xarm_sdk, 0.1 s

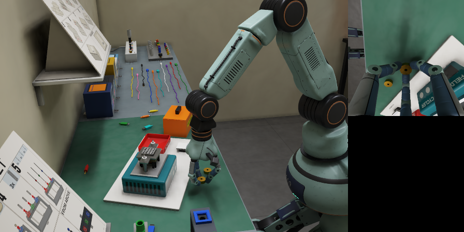R 402 122 843, 1 0 -100, 96 -29 1, 20, tips 0 -18 146, 16 9 146, -15 9 146. Base. Camera 558 987 1469, -8 -90 -42, -99 11 -4
arm.set_servo_cartesian([401.7, 121.9, 843.3, 179.5, -0.1, 73.4])
arm.set_gripper_position(120)
arm.move_thumb(0.0, -18.4, 145.6)
arm.move_index(15.9, 8.8, 146.0)
arm.move_middle(-15.2, 8.6, 145.6)
base.move(0.0, 0.0, 0.0)

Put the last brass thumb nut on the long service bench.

arm.set_servo_cartesian([395.5, 122.6, 820.2, 179.5, 0.0, 70.4])
arm.set_gripper_position(32)
arm.move_thumb(0.5, -2.3, 137.2)
arm.move_index(-4.8, -4.1, 132.6)
arm.move_middle(4.9, -2.6, 132.6)
base.move(0.1, 0.0, 0.0)
